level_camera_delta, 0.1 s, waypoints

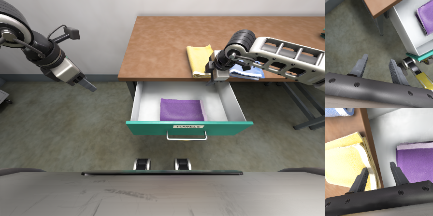R 218 361 398, -1 92 39, 3 39 -92, 55. L -274 287 287, 7 97 25, 72 13 -68, 53. Base. Head 0 58. Camera 1179, 0 85 53, 100 0 0

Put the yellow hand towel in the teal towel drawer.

R500506502528500501499 L500500500500500500500 B500500500 E500500
